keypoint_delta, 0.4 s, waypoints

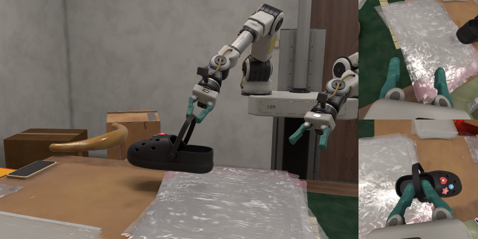R 43 166 963, -41 68 -60, -91 -33 26, 12. L 350 230 919, -58 66 -49, -65 0 76, 72. Camera 376, 0 18 98, 100 0 0

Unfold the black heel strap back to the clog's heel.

R342504552492496500514504493 L500500500
